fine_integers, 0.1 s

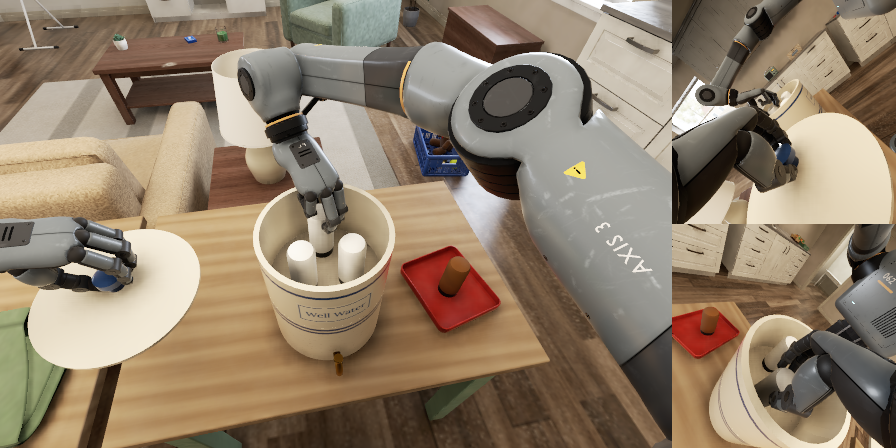R 509 54 272, 0 -1 -100, -79 -61 0, 36, tips 17 21 123, 26 72 124, 6 76 124, -14 43 57. L 345 334 290, 19 -25 -95, -34 89 -30, 25, tips 17 -26 123, 25 -67 125, 6 -67 124, -14 -62 121. Camera 130 5 679, 65 4 -76, 7 -100 0
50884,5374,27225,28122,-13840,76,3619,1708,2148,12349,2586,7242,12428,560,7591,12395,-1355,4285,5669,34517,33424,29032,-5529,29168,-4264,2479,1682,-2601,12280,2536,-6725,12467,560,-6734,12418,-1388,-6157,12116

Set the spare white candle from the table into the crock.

50558,5370,27216,24115,-20126,-19,2144,1912,4989,11532,2481,5941,12129,560,5984,11864,-1343,4261,5651,34351,33500,29279,-5533,29151,-4278,1001,1992,-5128,11479,2339,-4666,11692,560,-5502,11876,-1405,-6206,12119
